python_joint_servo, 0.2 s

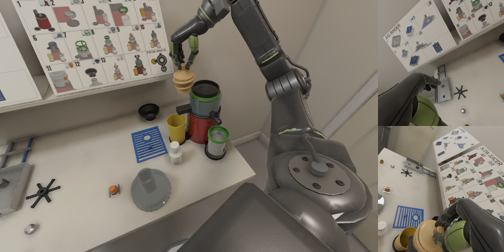R joints 76 63 -33 89 97 -96 -18, 474 -355 382, 5 5 -100, 71 70 6, 10, tips 15 33 124, 21 58 126, 4 57 125, -13 51 122, -27 53 110. L joints 124 54 -82 118 91 -95 64, 414 193 423, 0 0 -100, -100 1 0, 96, tips 15 12 123, 21 -106 124, 4 -106 125, -13 -107 122, -28 -104 102. Torso joints 414. Base. Head -40 46. Camera 84 -53 604, 53 -45 -72, -64 -77 0
right.servo_j([1.319, 1.103, -0.569, 1.560, 1.693, -1.675, -0.321])
right.gripper.move(0.010)
right.move_thumb(0.015, 0.033, 0.124)
right.move_index(0.021, 0.058, 0.126)
right.move_middle(0.004, 0.057, 0.125)
right.move_ring(-0.013, 0.051, 0.122)
right.move_little(-0.027, 0.053, 0.110)
left.servo_j([2.161, 0.936, -1.434, 2.054, 1.584, -1.665, 1.112])
left.gripper.move(0.096)
left.move_thumb(0.015, 0.012, 0.123)
left.move_index(0.021, -0.106, 0.124)
left.move_middle(0.004, -0.106, 0.125)
left.move_ring(-0.013, -0.107, 0.122)
left.move_little(-0.028, -0.104, 0.102)
torso.move(0.414)
base.move(0.000, 0.000, 0.000)
head.move(-0.698, 0.798)

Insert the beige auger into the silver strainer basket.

right.servo_j([1.333, 1.151, -0.540, 1.446, 1.718, -1.737, -0.448])
right.gripper.move(0.000)
right.move_thumb(0.016, 0.051, 0.118)
right.move_index(0.020, 0.046, 0.121)
right.move_middle(0.004, 0.050, 0.122)
